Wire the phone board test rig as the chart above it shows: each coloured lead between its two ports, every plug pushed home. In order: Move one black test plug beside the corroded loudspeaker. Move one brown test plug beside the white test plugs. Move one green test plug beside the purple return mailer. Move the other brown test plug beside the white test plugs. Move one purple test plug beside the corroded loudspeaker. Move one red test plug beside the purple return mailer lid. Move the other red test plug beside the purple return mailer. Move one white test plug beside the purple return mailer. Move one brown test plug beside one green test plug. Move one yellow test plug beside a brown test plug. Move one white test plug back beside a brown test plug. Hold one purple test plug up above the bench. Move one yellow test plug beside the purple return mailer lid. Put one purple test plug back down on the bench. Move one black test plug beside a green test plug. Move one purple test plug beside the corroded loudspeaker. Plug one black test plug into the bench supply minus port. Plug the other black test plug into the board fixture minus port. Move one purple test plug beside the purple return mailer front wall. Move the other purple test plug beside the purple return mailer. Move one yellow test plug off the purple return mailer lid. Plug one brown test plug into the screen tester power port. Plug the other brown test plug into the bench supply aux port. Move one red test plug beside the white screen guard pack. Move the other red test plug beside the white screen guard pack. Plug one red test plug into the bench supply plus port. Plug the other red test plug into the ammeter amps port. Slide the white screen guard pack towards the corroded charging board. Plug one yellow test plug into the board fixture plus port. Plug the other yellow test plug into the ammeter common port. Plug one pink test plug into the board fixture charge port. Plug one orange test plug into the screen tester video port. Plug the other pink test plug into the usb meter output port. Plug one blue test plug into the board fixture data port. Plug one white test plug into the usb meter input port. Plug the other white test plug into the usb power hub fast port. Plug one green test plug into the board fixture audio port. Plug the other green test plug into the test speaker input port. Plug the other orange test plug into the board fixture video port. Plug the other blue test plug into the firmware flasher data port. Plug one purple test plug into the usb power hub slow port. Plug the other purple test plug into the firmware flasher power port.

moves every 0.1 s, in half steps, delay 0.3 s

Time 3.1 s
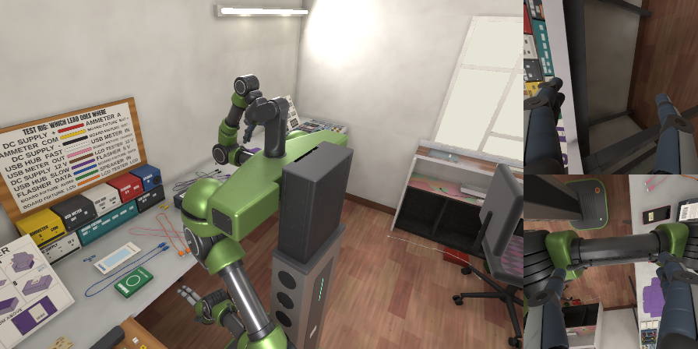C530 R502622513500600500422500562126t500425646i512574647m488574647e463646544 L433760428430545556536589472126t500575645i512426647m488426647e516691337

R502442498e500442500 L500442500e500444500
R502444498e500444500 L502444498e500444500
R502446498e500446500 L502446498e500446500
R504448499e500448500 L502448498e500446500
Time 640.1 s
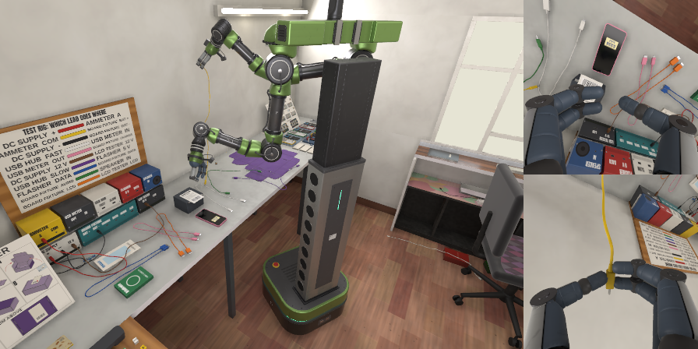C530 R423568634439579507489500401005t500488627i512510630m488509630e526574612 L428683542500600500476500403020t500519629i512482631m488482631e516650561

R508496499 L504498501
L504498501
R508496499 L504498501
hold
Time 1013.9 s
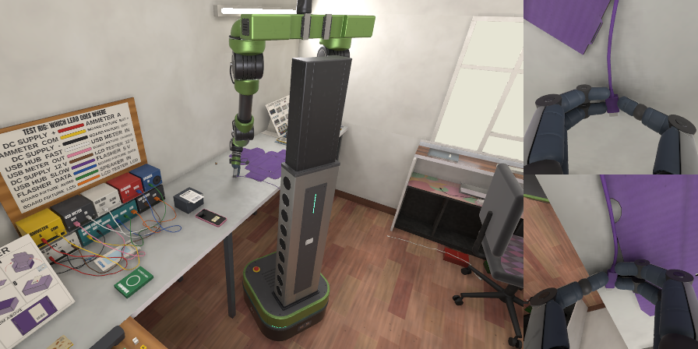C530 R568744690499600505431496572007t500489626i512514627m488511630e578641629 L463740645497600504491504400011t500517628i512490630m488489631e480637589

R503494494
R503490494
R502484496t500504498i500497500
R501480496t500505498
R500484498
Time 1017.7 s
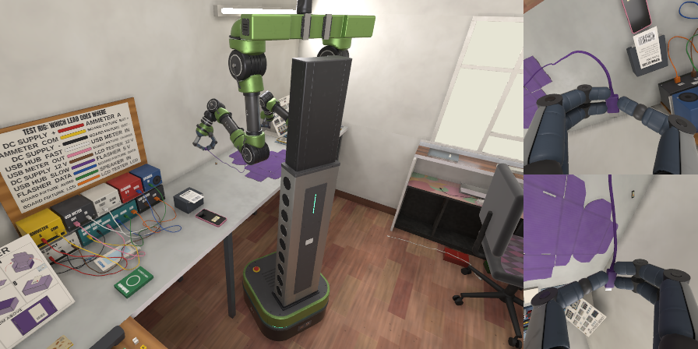C530 R499668689455577546413450497006t500488627i512512629m488511631e573644612 L429668594500600500412500453010t500517628i512491630m488489631e496644541

R504500499
hold
hold
hold
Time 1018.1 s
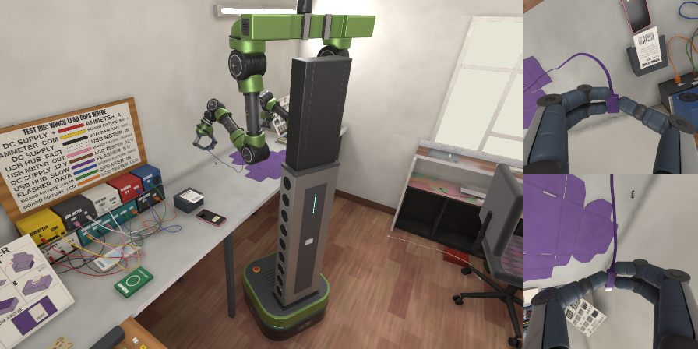C530 R499668689455577546413450497006t500488627i512512629m488511631e573644612 L429668594500600500412500453010t500517628i512491630m488489631e496644541

hold
L502500498
hold
hold
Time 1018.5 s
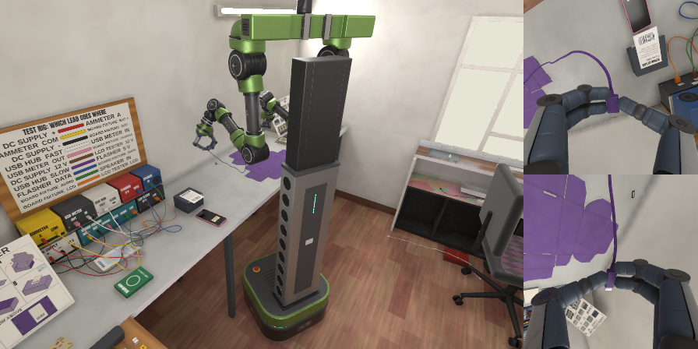C530 R499668689455577546413450497006t500488627i512512629m488511631e573644612 L429668594500600500412500453010t500517628i512491630m488489631e496644541

hold
hold
hold
L502498498
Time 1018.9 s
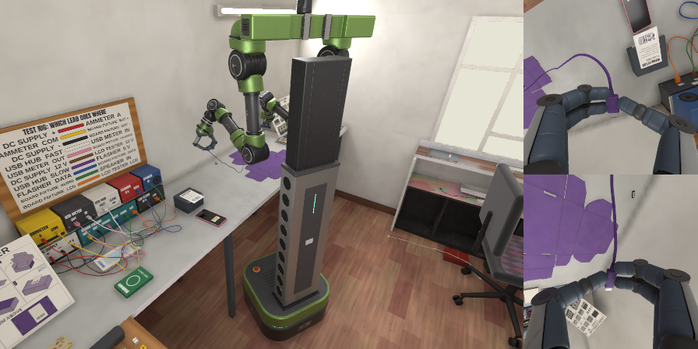C530 R499668689455577546413450497006t500488627i512512629m488511631e573644612 L429668594500600500412500453010t500517628i512491630m488489631e496644541

hold
hold
hold
hold
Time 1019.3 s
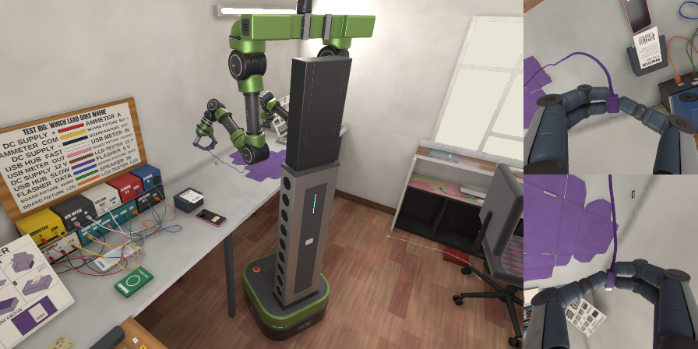C530 R499668689455577546413450497006t500488627i512512629m488511631e573644612 L429668594500600500412500453010t500517628i512491630m488489631e496644541

hold
B496502502
B488504504
B478507507
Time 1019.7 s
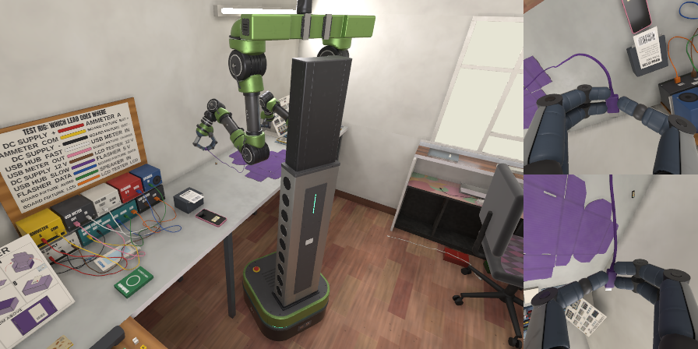C530 R499668689455577546413450497006t500488627i512512629m488511631e573644612 L429668594500600500412500453010t500517628i512491630m488489631e496644541

R503494490 B469510511
Rt500505498i500497499m500492496 B460513514
B453516516
B447518518
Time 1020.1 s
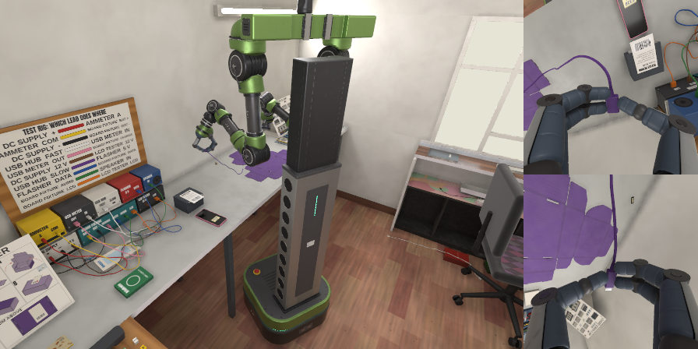C530 R498669683454577545413450496006t500488627i512512629m488511631e574644607 L430668587500600500412500452010t500517628i512491630m488489631e498644535

B442519520
B437520522
B434521523
B432521523
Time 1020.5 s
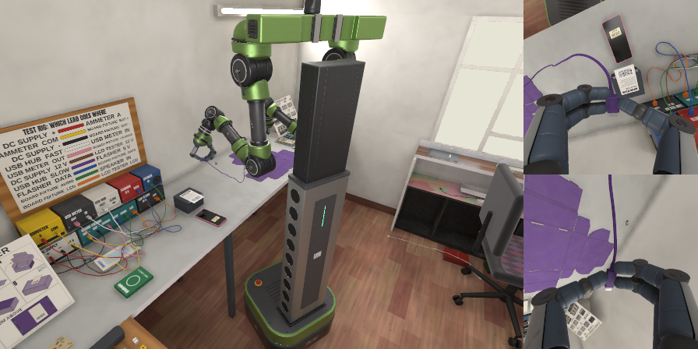C530 R496668658452577543414450492006t500488627i512512629m488511631e575644589 L433668559500600500415500448010t500517628i512491630m488489631e502644513

B432521523
B433521523
B436521522
B439520521
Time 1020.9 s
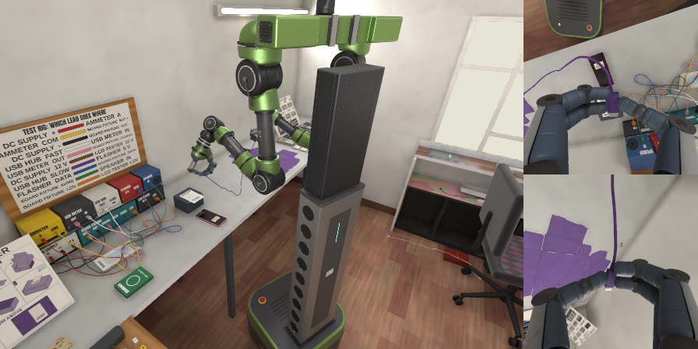C530 R495668626449577539414450486006t500488627i512512629m488511631e578644563 L438668523500600500418500442010t500517628i512491630m488489631e511644482

B444518520
B450516518
B457514515
B464512512
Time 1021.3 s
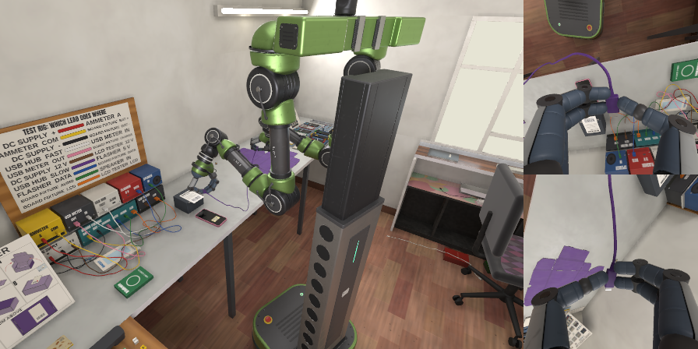C530 R496668594447577536415450481006t500488627i512512629m488511631e583644537 L446668488500600501422500437010t500517628i512491630m488489631e521644452

B472509509
B482506506
B491503503
B500503502
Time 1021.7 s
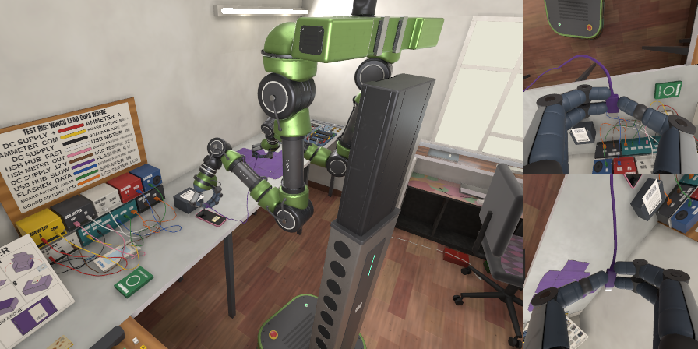C530 R498668576445576534416450477006t500488627i512512629m488511631e588644519 L452668467500600501425500434010t500517628i512491630m488489631e529644432

B507508504
B514515507
B520523510
B526530513
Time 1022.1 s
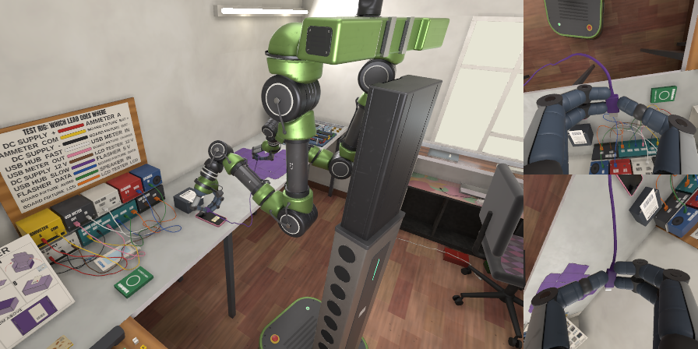C530 R498668570445576533417450476006t500488627i512512629m488511631e589644514 L454667461500600501426500433010t500517628i512491630m488489631e531644426

B531536516
B536541518
B540545520
B543549522
